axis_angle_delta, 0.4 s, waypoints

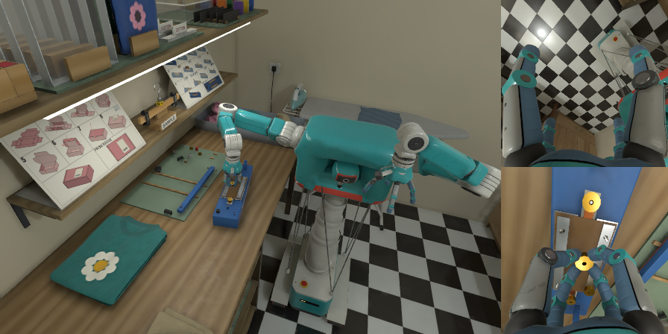R 268 -463 943, 0 -1 -100, -42 -91 1, 16, tips 0 -15 122, 14 0 122, 0 14 123, -15 0 122. L 399 131 1164, 1 0 -100, 0 -100 0, 126, tips 0 73 123, 73 0 123, 0 -73 123, -73 0 123. Base. Camera 1229 -87 1773, -78 -24 -58, -32 95 4

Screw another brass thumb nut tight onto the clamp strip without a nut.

right position: 1.0 2.3 -0.1; rotation: 0.00 -0.01 1.00 45.8; gripper: 0.1; thumb: 0.0 1.5 -0.9; index: -2.3 0.0 -1.5; middle: 0.0 -2.4 -1.5; ring: 2.3 0.0 -1.5
left position: 0.0 0.0 0.0
base: 0.0 0.0 0.0
